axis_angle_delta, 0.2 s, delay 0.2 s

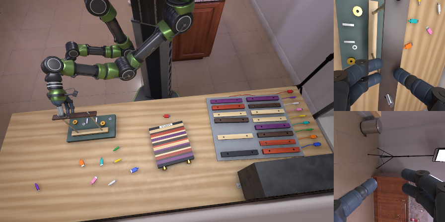R 359 -552 967, 62 -74 -26, 17 -20 97, 34, tips 0 -26 146, 12 25 146, -12 25 146. L 637 -156 1121, 28 13 -95, 86 40 31, 15, tips 0 14 143, 12 -18 146, -12 -18 146. Base. Camera 878 431 1923, -45 -15 -88, -32 95 0

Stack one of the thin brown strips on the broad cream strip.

right position: 0.0 0.0 0.0; rotation: -0.94 -0.33 0.01 0.1; gripper: 3.4; thumb: 0.0 0.0 -0.1; index: 0.0 -0.1 0.0; middle: 0.0 -0.1 0.0
left position: 0.3 0.1 -1.7; rotation: -0.39 0.92 0.00 2.8; gripper: 0.0; thumb: 0.0 -2.8 -1.8; index: 0.0 2.0 -0.8; middle: 0.0 2.0 -0.7
